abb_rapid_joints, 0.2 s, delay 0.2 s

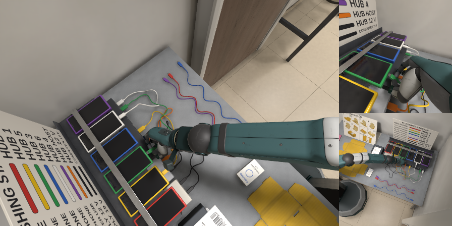R joints -40 84 44 11 54, 645 530 101, -12 53 -84, 99 -2 -15, 1, tips 18 36 106, 19 58 109, 7 45 62. Torso joints 814. Base. Camera 538 502 719, 27 -16 -95, -64 -77 -5
MoveAbsJ [-39.6,84.2,44.1,11.1,53.6], vmax, fine, tool0;
g_MoveTo 0.5;
Set_thumb [18.1,36.0,105.7];
Set_index [19.4,58.0,108.5];
Set_middle [6.7,45.1,61.8];
Set_torso [814.5];
Set_base [0.0,0.0,0.0];

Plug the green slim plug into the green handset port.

MoveAbsJ [-39.8,84.8,42.8,11.8,53.5], vmax, fine, tool0;
g_MoveTo 0.0;
Set_thumb [19.7,48.1,99.6];
Set_index [21.4,46.0,101.5];
Set_middle [6.7,45.2,62.1];
